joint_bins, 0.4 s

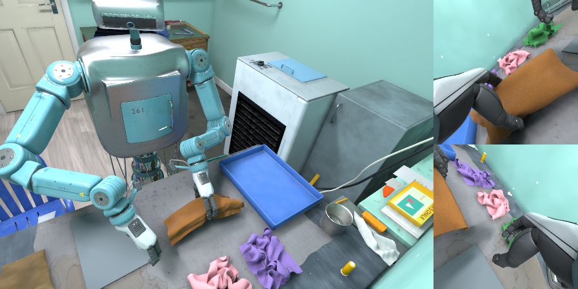R joints 64 42 -68 95 47 -60 34, 569 -182 97, -1 0 -100, 94 34 -1, 45, tips 15 17 124, 21 77 125, 4 77 125. L joints 33 15 -51 109 -7 -84 52, 495 56 63, 17 0 -99, -98 2 -17, 81, tips 15 0 124, 21 -95 125, 4 -96 125. Torso joints 318. Base. Camera 945 -253 814, -62 46 -64, 53 84 9

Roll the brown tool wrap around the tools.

128 128 128 128 128 128 128 121 128 128 128 128 128 128 128 128 128 126 126 128 122 128 131 129 175 128 128 128 128 128 128 128 128 128 128 128 128 128
